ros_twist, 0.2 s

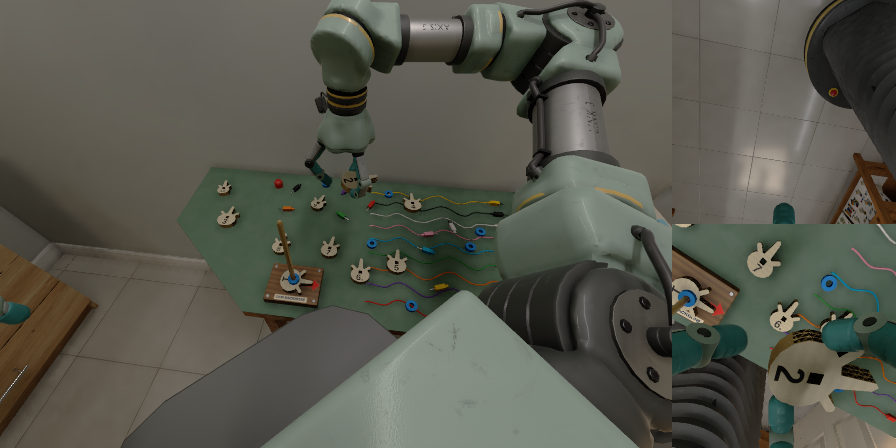R 409 -285 243, -1 -1 -100, -58 -81 2, 54, tips 0 -33 139, 32 16 140, -33 16 140. L 348 240 340, 0 0 -100, 0 -100 0, 142, tips 0 82 147, 71 -41 147, -71 -41 147. Base. Head -34 50. Camera 89 -44 597, 53 -36 -77, -56 -83 0

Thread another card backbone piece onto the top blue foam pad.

right_twist: {linear: {x: -0.014, y: 0.223, z: 0.068}, angular: {x: 0.00, y: 0.03, z: -0.55}}
right_gripper: {position: 0.039}
right_thumb: {thumb_x: 0.000, thumb_y: 0.000, thumb_z: 0.000}
right_index: {index_x: 0.000, index_y: 0.000, index_z: 0.000}
right_middle: {middle_x: 0.000, middle_y: 0.000, middle_z: 0.000}
left_twist: {linear: {x: 0.000, y: 0.000, z: 0.000}, angular: {x: 0.00, y: 0.00, z: 0.00}}
left_gripper: {position: 0.142}
left_thumb: {thumb_x: 0.000, thumb_y: 0.000, thumb_z: 0.000}
left_index: {index_x: 0.000, index_y: 0.000, index_z: 0.000}
left_middle: {middle_x: 0.000, middle_y: 0.000, middle_z: 0.000}
cmd_vel: {linear: {x: 0.000, y: 0.000}, angular: {z: 0.00}}
head: {pan: 0.00, tilt: 0.00}
